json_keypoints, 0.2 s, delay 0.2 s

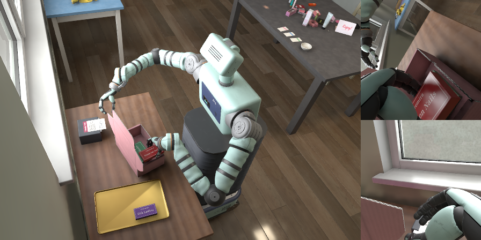R 553 -247 180, 10 70 -71, 99 -15 -1, 24, tips 12 21 104, 17 57 105, 4 57 105. L 412 25 116, 27 1 -96, -15 99 -3, 52, tips 13 -6 104, 18 -71 105, 4 -72 105. Base. Camera 725 784 1302, -33 -57 -75, -90 42 8
{"right": {"points": [541.0, -331.4, 265.3, 531.1, -244.3, 180.5, 574.1, -250.6, 180.1], "thumb": [12.4, 21.0, 104.4], "index": [17.4, 57.3, 105.3], "middle": [3.7, 57.0, 104.9]}, "left": {"points": [380.2, 23.4, 231.9, 407.1, 60.3, 115.2, 417.8, -11.2, 117.5], "thumb": [12.6, -6.4, 104.4], "index": [17.8, -71.0, 105.1], "middle": [3.6, -71.6, 105.1]}, "base": [0.0, 0.0, 0.000]}

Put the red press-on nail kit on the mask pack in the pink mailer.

{"right": {"points": [540.9, -332.0, 265.5, 530.9, -244.9, 180.7, 574.0, -251.2, 180.4], "thumb": [13.0, 20.3, 104.6], "index": [17.3, 57.5, 105.3], "middle": [3.7, 56.7, 105.3]}, "left": {"points": [412.4, -53.6, 227.0, 439.3, -23.8, 110.3, 448.7, -80.7, 112.2], "thumb": [13.6, -21.1, 103.2], "index": [17.6, -62.7, 104.6], "middle": [3.6, -67.2, 104.1]}, "base": [-0.1, -0.1, 0.000]}
